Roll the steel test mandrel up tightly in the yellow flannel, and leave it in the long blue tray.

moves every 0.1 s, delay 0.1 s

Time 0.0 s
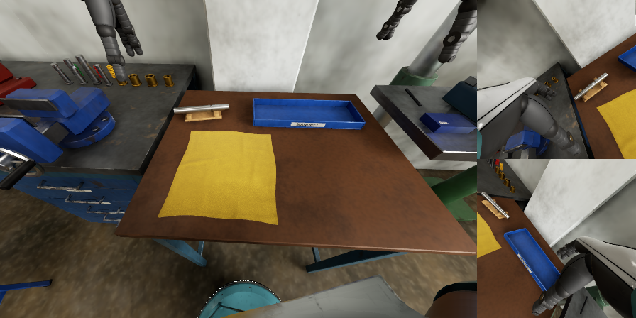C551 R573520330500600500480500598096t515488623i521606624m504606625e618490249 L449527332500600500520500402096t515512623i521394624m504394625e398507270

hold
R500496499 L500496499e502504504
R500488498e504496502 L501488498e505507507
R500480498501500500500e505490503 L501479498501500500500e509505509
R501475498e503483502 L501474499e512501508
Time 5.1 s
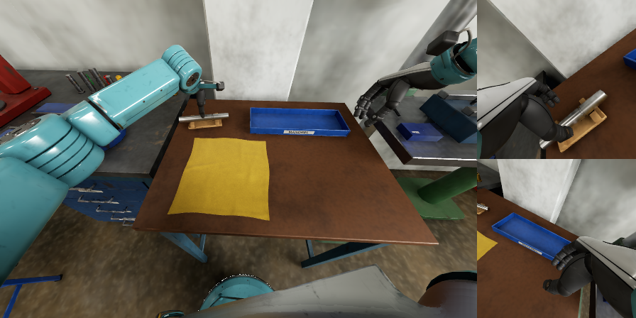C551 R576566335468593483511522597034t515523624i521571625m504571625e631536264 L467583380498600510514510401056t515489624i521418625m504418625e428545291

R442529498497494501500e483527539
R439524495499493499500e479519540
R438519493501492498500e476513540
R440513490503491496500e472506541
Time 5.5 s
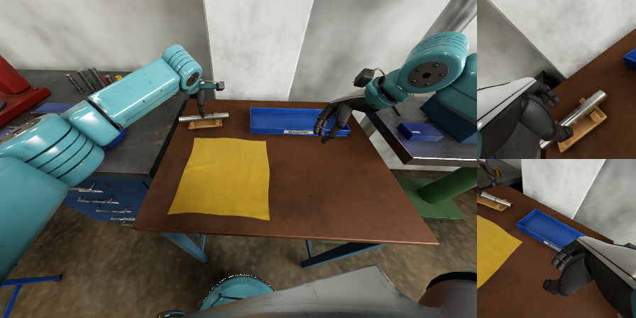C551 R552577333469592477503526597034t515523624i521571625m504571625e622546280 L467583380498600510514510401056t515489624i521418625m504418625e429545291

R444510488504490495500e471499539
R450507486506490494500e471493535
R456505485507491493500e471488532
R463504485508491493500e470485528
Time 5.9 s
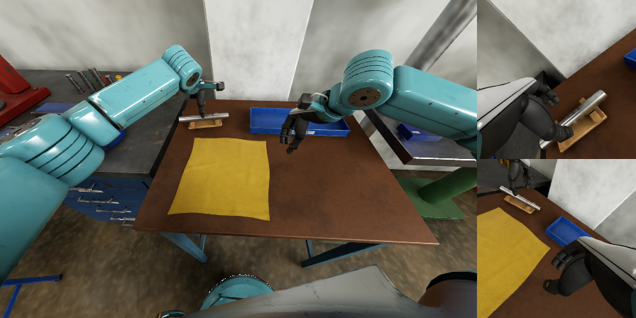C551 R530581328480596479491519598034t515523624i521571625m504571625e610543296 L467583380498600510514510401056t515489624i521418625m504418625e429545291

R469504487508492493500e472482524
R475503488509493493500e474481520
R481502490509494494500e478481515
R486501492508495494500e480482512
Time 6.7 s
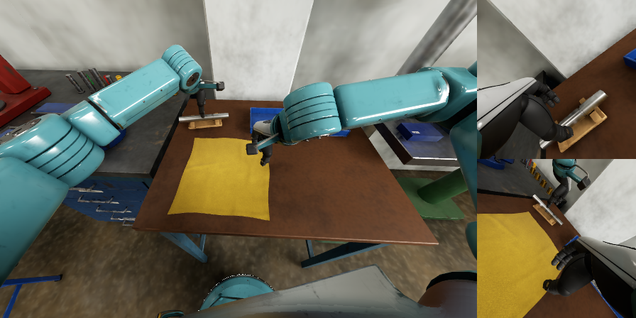C551 R514583322499600499476501597034t515523624i521571625m504571625e593530307 L467583380498600510514510401056t515489624i521418625m504418625e429545291

Re498498501
R500500500500500500500
hold
hold
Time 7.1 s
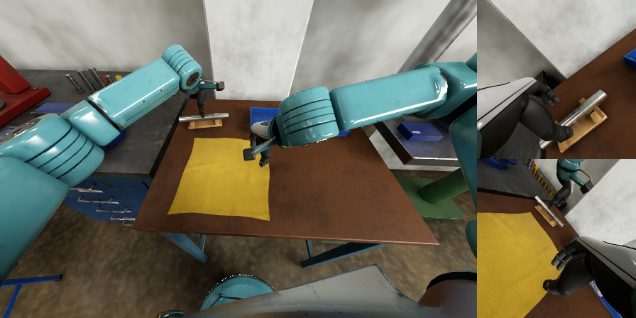C551 R514583321500600500476500597034t515523624i521571625m504571625e593530308 L467583380498600510514510401056t515489624i521418625m504418625e428545291

hold
L500508500t500495500i500504500m500504500
L500516500i500505500m500505500
L500520500t500495500i500505500m500505500
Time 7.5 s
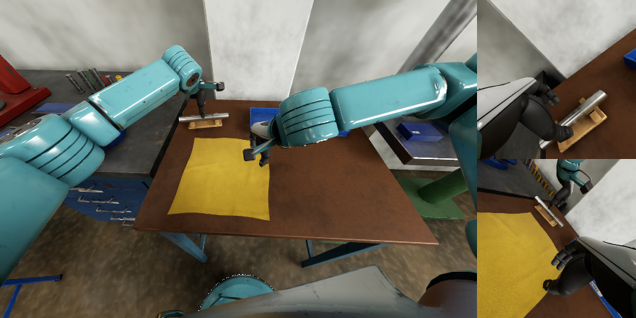C551 R514583321500600500476500597034t515523624i521571625m504571625e593530308 L467586380498600510514510401052t516487624i521420626m504420625e429547291

L500518500t500496500i500505500m500505500
L500516500t500496500i500505500m500505500
L499513500t499496500i500505500m500505500
L500508500t499496500i500505500m500505500
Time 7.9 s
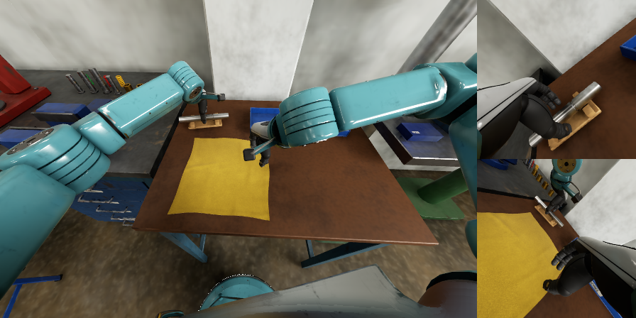C551 R514583321500600500476500597034t515523624i521571625m504571625e593530308 L467592380498600510514510401042t516482624i521425626m504425625e429550291

Lt500496500i500505500m500505500
Lt500496500i500505500m500505500
L500500500t500496500i500506500m500505500
Lt500496500i500506500m500505500
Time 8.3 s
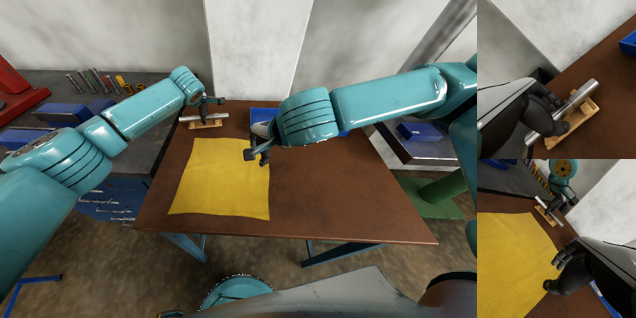C551 R514583321500600500476500597034t515523624i521571625m504571625e593530308 L467594380498600510514510401031t515478624i521431626m504431625e429551290

Lt500495500i500506500m500505500
Lt500495500i500501500m499500500
Lt500495500m500499500
Lt500497499i500505498m500502499
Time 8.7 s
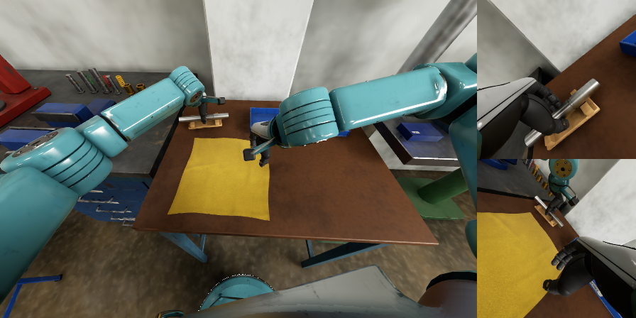C551 R514583321500600500476500597034t515523624i521571625m504571625e593530308 L467594380498600510514510401023t515473625i521436626m504435626e429551290

Lt501490497i500511497m500506498
Lt502483495i499516495m500509497
Lt502480494i499516495m500509497
hold
L500496499
L500490500
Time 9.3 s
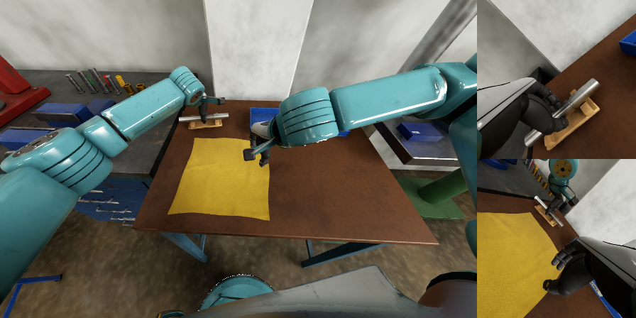C551 R514583321500600500476500597034t515523624i521571625m504571625e593530308 L467594380498600510514510401019t515471624i521437625m504437625e429551290

L501483496
L503476488500501500500
L504478474499503500500
R500500499 L506487460498505500500e469500492
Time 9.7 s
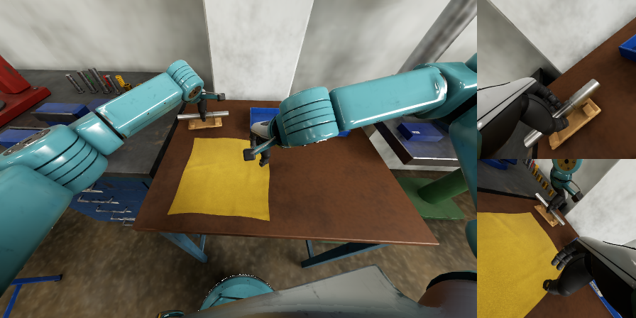C551 R514583321500600500476500597034t515523624i521571625m504571625e593530307 L467589377498600509514509401019t515472624i521438625m504437625e427549290

L507497450497506500500e467504490
L508502446496506500500e470506489
L508502446496506500500e475507489
L509501446496506499500e478506489
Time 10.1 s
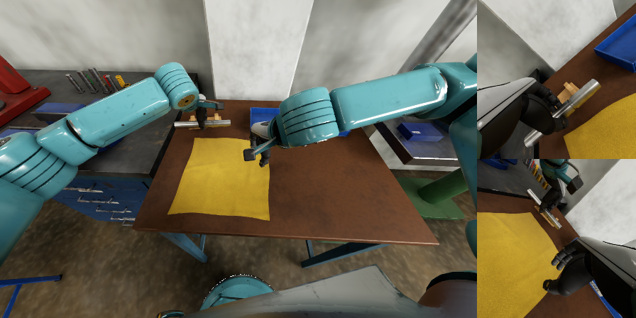C551 R514583321500600500476500597034t515523624i521571625m504571625e593530307 L470587356499600506505506400019t515472624i521438625m504437625e411552285

L508501448496506499500e482505490
L507501452496505500500e486504491
L506501461496504500500e491503494
L505500471497503500500e494502496
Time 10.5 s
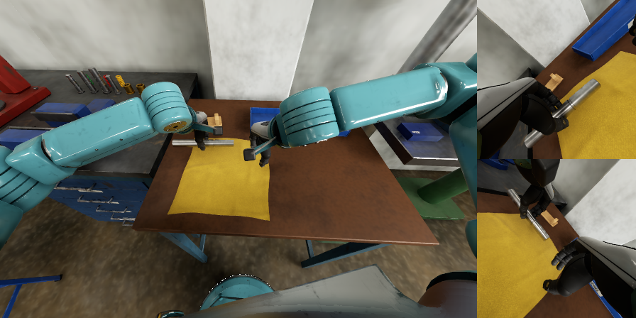C551 R514583321500600500476500597034t515523624i521571625m504571625e593530308 L473589336500600502497502400019t515472624i521438625m504437625e405554281

L503500482498502500500e497501498
Le498500499
Lt501479493m501506498
hold
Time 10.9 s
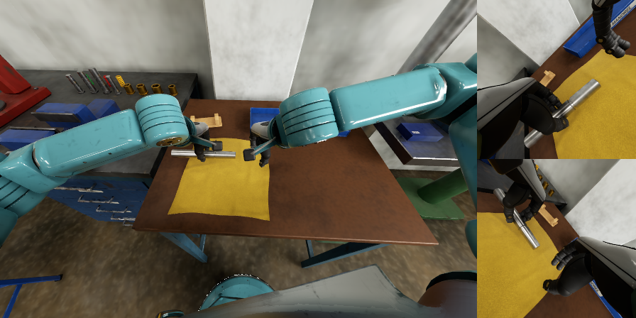C551 R514583321500600500476500597034t515523624i521571625m504571625e593530308 L474589329500600500495500400019t515472624i521438625m504437625e404555281

hold
B499500500
B491497499
B477492496
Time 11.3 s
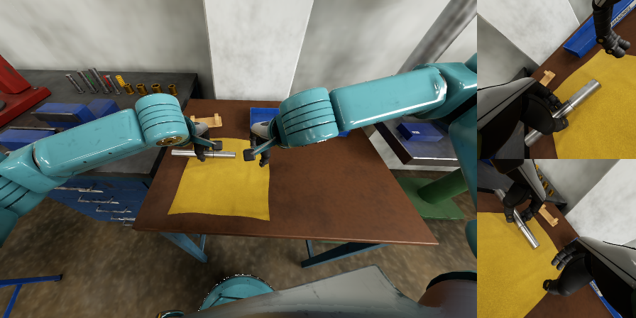C551 R514583321500600500476500597034t515523624i521571625m504571625e593530307 L474589329500600499495499400019t515472624i521438625m504437625e404555281

B463488494
B455486493
L501497498 B457487494
B467490495
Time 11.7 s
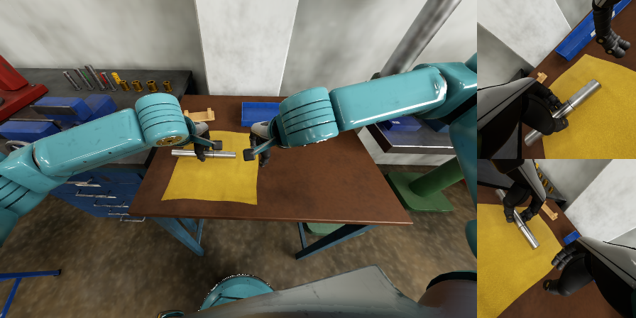C551 R514583321500600500476500597034t515523624i521571625m504571625e594530306 L474589329500600499495499400019t515472624i521438625m504437625e405555279

B483495497
hold
hold
hold
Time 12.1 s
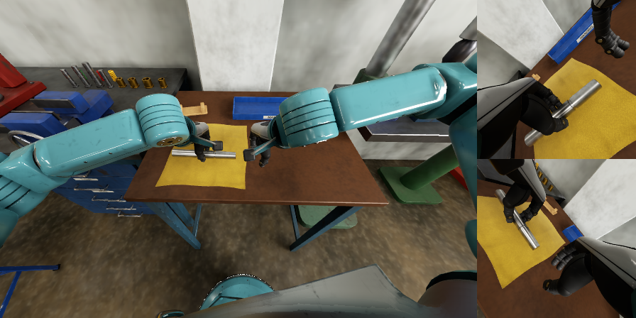C551 R514583321500600500476500597034t515523624i521571625m504571625e593530308 L474589329500600500495500400019t515472624i521438625m504437625e404555281

hold
hold
hold
L500506500
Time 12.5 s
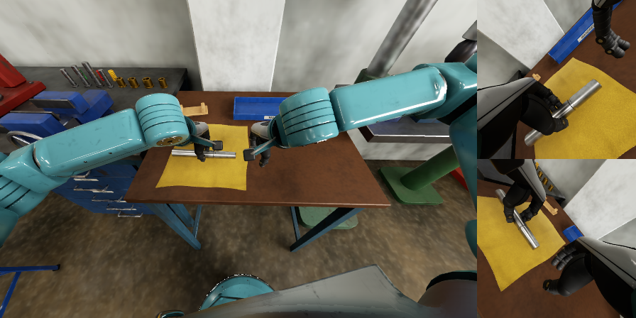C551 R514583321500600500476500597034t515523624i521571625m504571625e593530308 L474589329500600499495499400019t515472624i521438625m504437625e404555281

L500514499
L499516499
L500512499
L500508500
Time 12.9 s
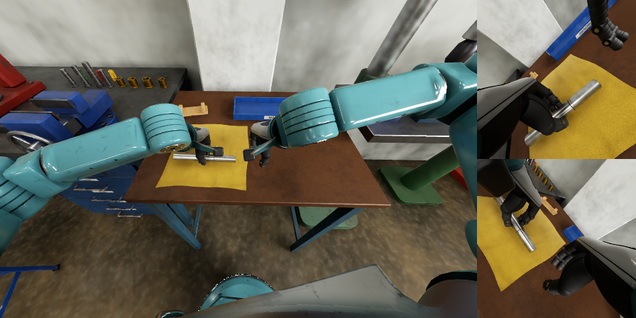C551 R514583321500600500476500597034t515523624i521571625m504571625e593530308 L474595329500600499495499400019t515472624i521438625m504437625e404558279

L500506500
L500502500
hold
hold
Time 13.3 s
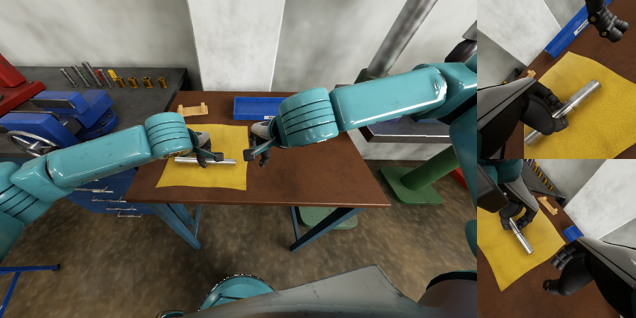C551 R514583321500600500476500597034t515523624i521571625m504571625e593530308 L474597329500600500495500400019t515472624i521438625m504437625e404559279

L500501500t502484495i499511497m500505498
Lt501495499i500504499m500502499
L500500499t500501500i500499500m500499500
L500500500500500500500t500501500i500499500
Lt500501500i500498500m500498500
Lt500502500i500498500m500497500
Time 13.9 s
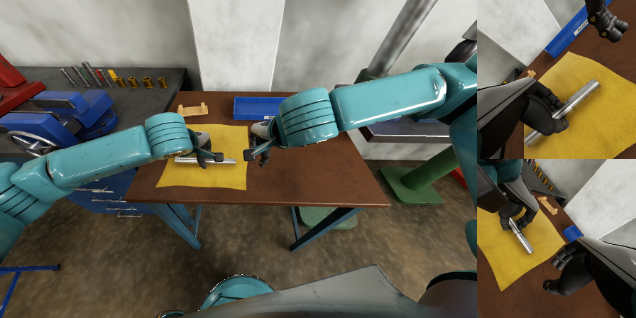C551 R514583321500600500476500597034t515523624i521571625m504571625e593530308 L474597329500600500495500400024t515474625i521436626m504435625e404559279

Lt500505500i500493500m500494500
Lt500509500i500489500m500490500
Lt500507500
Lt500504500i500495500
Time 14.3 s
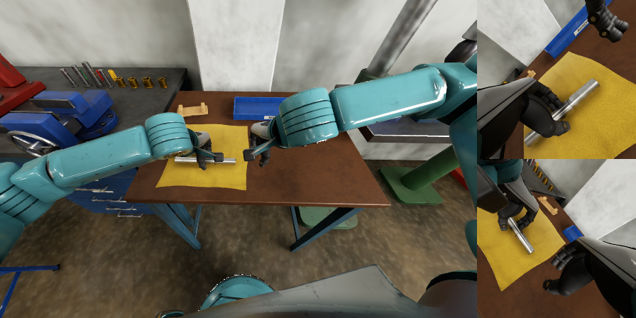C551 R514583321500600500476500597034t515523624i521571625m504571625e593530308 L474597329500600500495500400040t515481625i521426626m504426625e404559279

hold
hold
hold
L500499500
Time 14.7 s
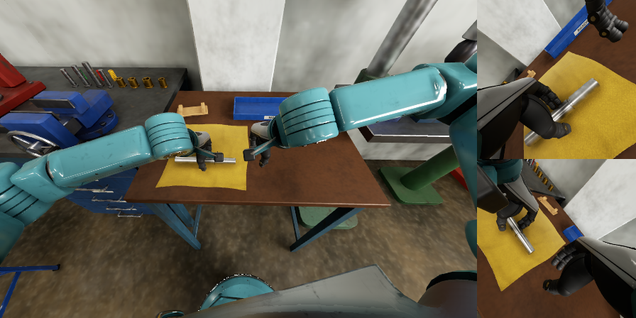C551 R514583321500600500476500597034t515523624i521571625m504571625e593530308 L474597329500600500495500400043t514482625i521425626m504424625e404559279

L500498500
L500497500
L500495500
L500492500
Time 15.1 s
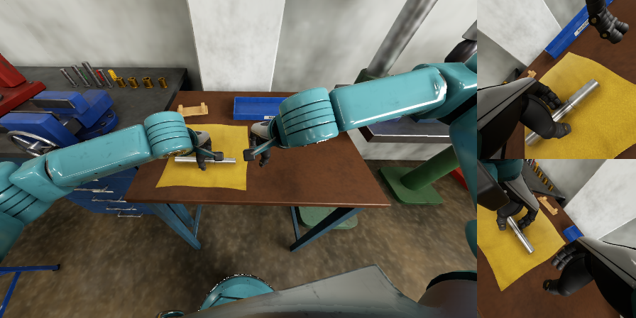C551 R514583321500600500476500597034t515523624i521571625m504571625e593530308 L474596329500600500495500400043t514482625i521425626m504424625e404559279

L500490499
L500488499
L500486500
L501488500
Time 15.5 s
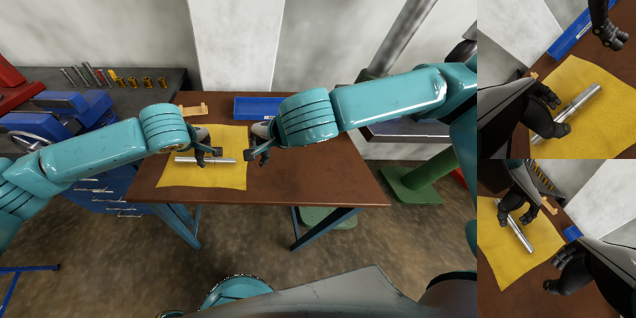C551 R514583321500600500476500597034t515523624i521571625m504571625e593530308 L474592329500600500495500400043t514482625i521425626m504424625e404557280

L500492500
L500496500
hold
hold
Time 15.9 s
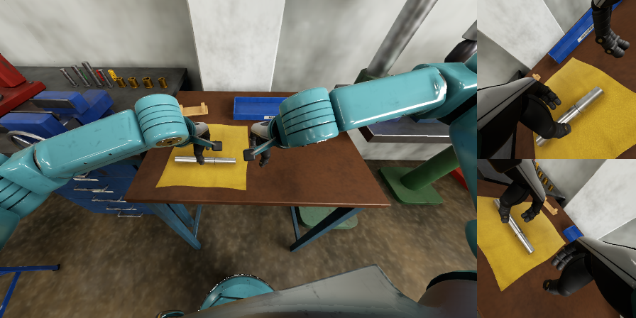C551 R514583321500600500476500597034t515523624i521571625m504571625e593530308 L474589329500600500495500400043t514482625i521425626m504424625e404555281

hold
R492503495500501500500 L490500493500503500500t501498500i500502500m500502500
R482506489500503500500 L480501485500505500500t501491499i500506499m500503499e474498484
R472509483500504500500 L468502476500508499500t500496500i500504500m500502500e462497473
R467511479500505500500 L462502471500510500500t500495499i500504499m500502499
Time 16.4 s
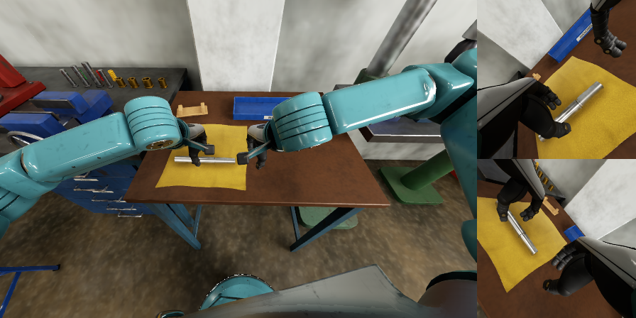C551 R509585318500600500478500598034t515523624i521571625m504571625e584531312 L468589325500600500490500401035t515478624i521428625m504426625e395555275

R466513479500505500500 L460503470500510500500t501488497i500508498m500505499
R470514482500504500500 L464504473500509500500t500499500i500501500m500501500
R480515488500503500500 L475508481499506500500t500495499i500504499m500502500
R490514493 L487510490499503500500t499507502i500495501m500499501
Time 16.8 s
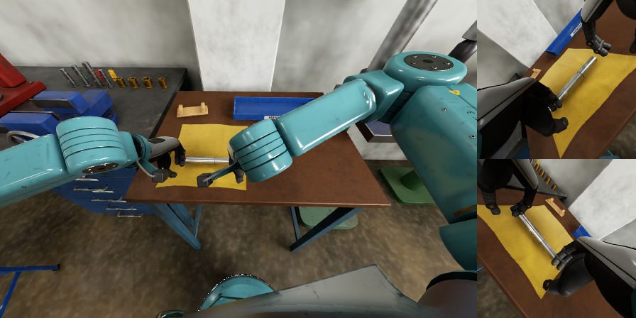C551 R496590311500600500485500599034t515523624i521571625m504571625e566535316 L453591314500600501477501403025t516471623i521433625m504429625e380554259

R497509498 L495509496
Re498498500 Li500496501
R500500500 L500500500500500500500
hold
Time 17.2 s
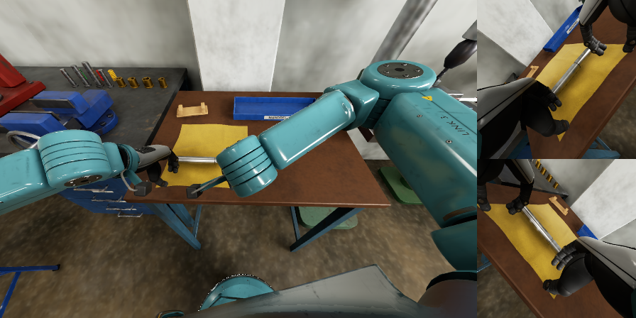C551 R495593310500600500485500599034t515523624i521571625m504571625e564535316 L451593312500600500475500403033t515477625i521429625m504429625e379555256

hold
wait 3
R500500501
hold
hold
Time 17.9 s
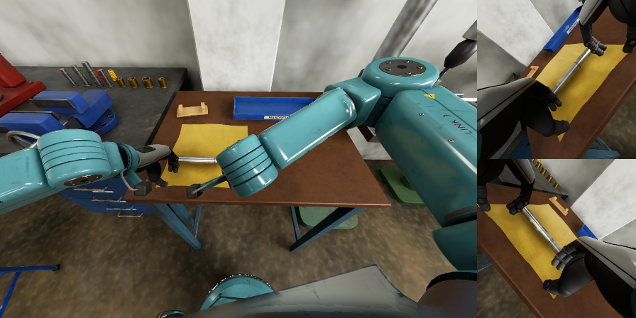C551 R495593310500600500485500599034t515523624i521571625m504571625e564535316 L451593312500600500475500403033t515477625i521429625m504429625e379555257

hold
R500501503 L500502503
R500505508 L500506507
R500508510 L500509509
R500510507 L500510507
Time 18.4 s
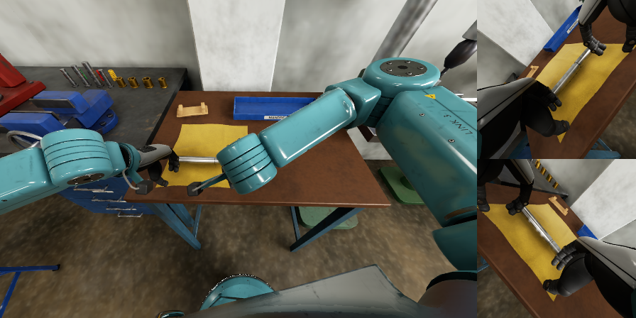C551 R495595312500600500485500599034t515523624i521571625m504571625e565536316 L451595314500600500475500403033t515477625i521429625m504429625e379556257

R500510504 L500510504
R500508502 L500508502
R500506501
L500502500
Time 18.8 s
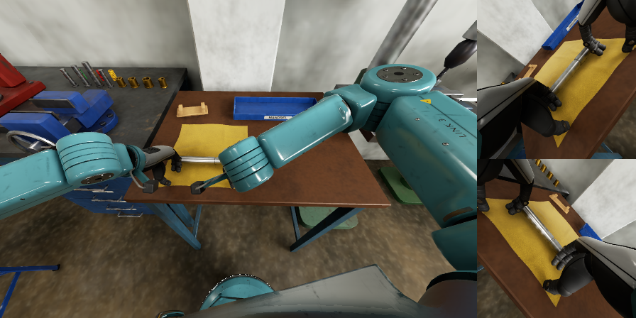C551 R495598314500600500485500599034t515522624i521571625m504571625e565538316 L451598316500600500475500403033t514478625i521429625m504429625e380558257

Lt501500500
R501503500
R501502500m500500501
Rt500501500
hold
Lt501499499
Li500499500
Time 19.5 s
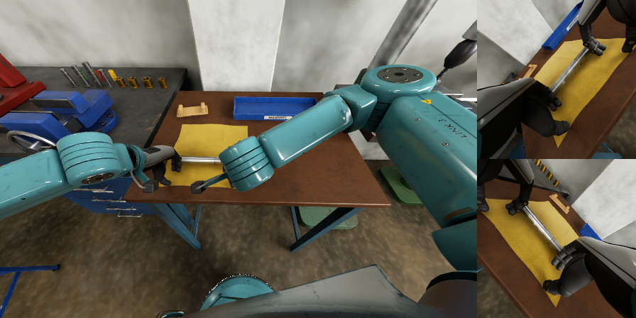C551 R495598314500600500485500599034t515522624i521571625m504571625e566538316 L451598316500600500475500403032t515477624i521430625m504429625e380557257

Rt500504500i500498500m500497500 Lt501496500i500502500m500503500
R500502501t500505500i500496500m500495500 L500501501i500504500m500505500
R501502502t500505500m500495500 L500502502i500504500
R501501503t500505500i500496500m500495500 L500502503t500496500i500505500m500505500
R501501503t500505500i500496500m500495500 L500502503t500495500i500505500m500505500
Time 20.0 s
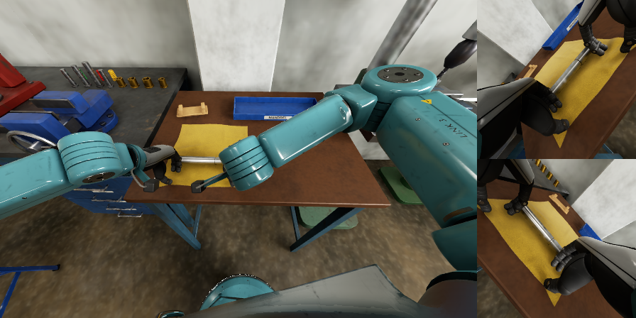C551 R495598314500600500485500599025t515526625i521567625m504566625e566538316 L451598316500600500475500403025t515474624i521433625m504434625e380558258

R500502503t500505500i500496500m500495500 L500502503i500505500m500505500
R500501503t500505500i500496500m500495500 L499502503t500495500i500505500m500505500
R500501503t500505500i500496500m500494500 L499501503t500496500i500505500m500505500
R501502504t500505500i500496501m500494500 L499502503t500495500i500506500m500505500
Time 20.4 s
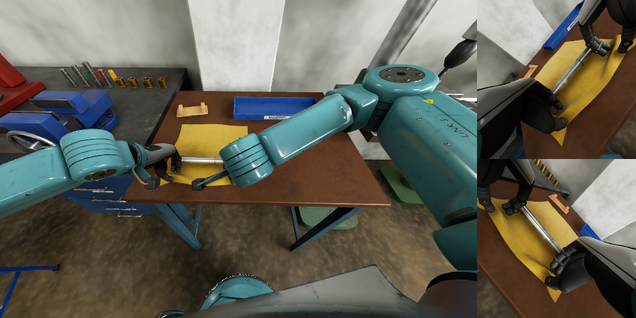C551 R495598315500600500485500599016t515531625i521563625m504561626e566538316 L451598317500600500475500403016t515469624i521438626m504439625e380558258

R501502504t500505499i500496500m500494499 L500502503t500495500i500506500m500505500
R501501503t500505500i500495500m500494500 L500502502t500495500i500506500m500505500
R500502502t500505500i500494500m500495500 L499502502t500495500i500507500m500505500
R500501502t500504500i500494500m500495500 L499502502t500495500i500507499m500505500
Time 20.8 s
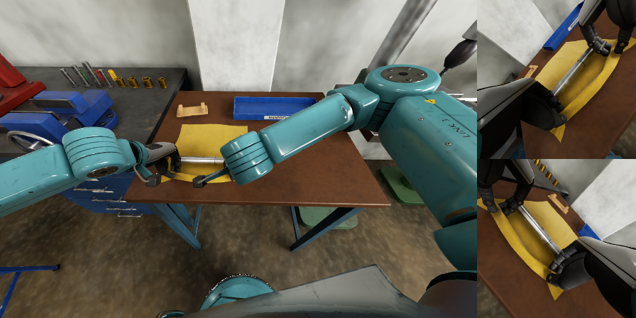C551 R495598317500600500485500599004t515537625i521557626m504553626e567538316 L451597319501600500475500403003t516464625i521445626m504446626e381558259

R500502501t500505500i500494500m500494500 Lt500495500i500508498m500506500
R500502501t500505500i500493499m500494500 Lt499494499i500507498m500506499
Rt500506500i500492498 L499502500t500490497i499506498m500504498
Rt501511497i499491497m500496498 Lt502475490i498515494m501509495
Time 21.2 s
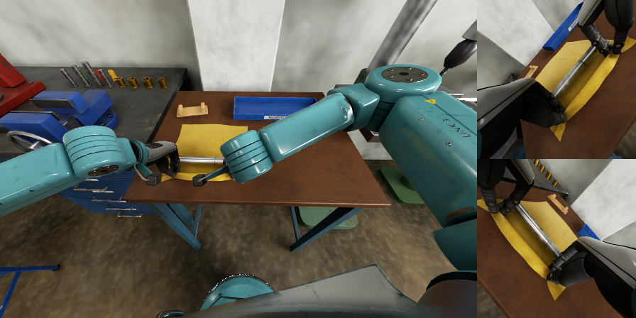C551 R495597317500600500485500599000t515538626i522552626m504549627e567538316 L451597319500600500475500403000t516463625i522450626m504448627e381558259

Rt502526489i498483492m501491494 L499502500t504463481i496524488m501513492
Rt505539480i496474487m501486492 Lt504460478i494526486m501514492
Rt505542477i497472485m501484491 Li492523487
Li494525487
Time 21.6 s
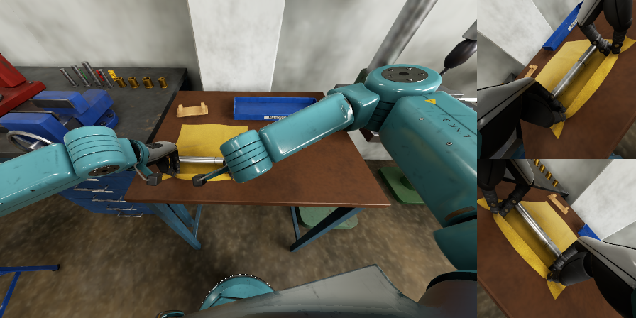C551 R495597317500600500485500599000t515539625i521551626m505549626e567538316 L451598319500600500475500403000t514459624i523450625m504451625e381558259

Lt506461479i495526486
Rm501485491
hold
Li495527485
Lt506461478m502514493
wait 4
Lm501514492
hold
hold
hold
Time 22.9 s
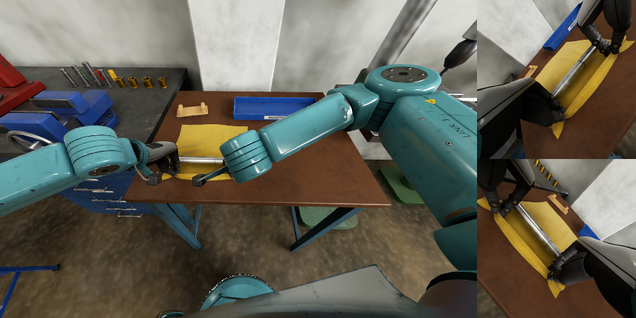C551 R495597317500600500485500599000t514541625i522550626m504549626e567538316 L451597319500600500475500403000t514459625i522451625m505451625e381558259

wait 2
R502501500 L498500501
R502494503500501499500t506539478 L498493503
R503486507 L498485507500500501500
R502482512 L498481514
R503484517 L498483519
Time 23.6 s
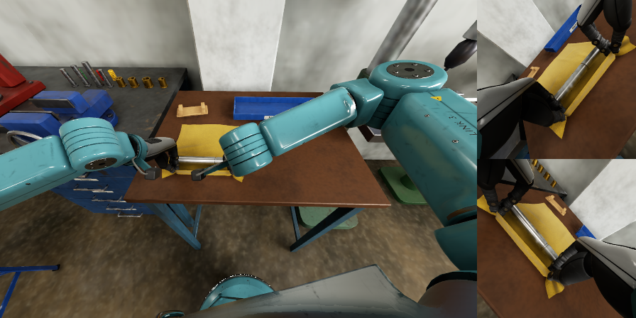C551 R495593320500600500486500599000t514541625i522550626m504549627e568535316 L451593322500600500475500403000t514459625i522451625m505451625e382555261

R503489521 L498488522
R504494521 L498493522
R504497520 L498497522
R504499520e506496498 L497499521
